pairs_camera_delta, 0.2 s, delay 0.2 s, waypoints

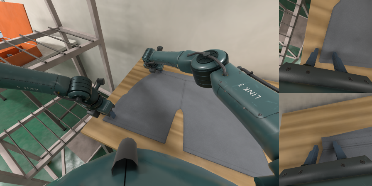R 114 -152 752, 31 13 94, 91 23 -33, 47. L -141 94 514, 17 51 84, 92 24 -33, 44. Base. Head -5 46. Camera 1274, 0 -69 -72

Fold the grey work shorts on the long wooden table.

R: position x=+1 y=+1 z=+0 | L: position x=+0 y=+0 z=+0 | base forward=+0 left=+0 turn_left=+0.0 | head pan=-0.5 tilt=+0.8
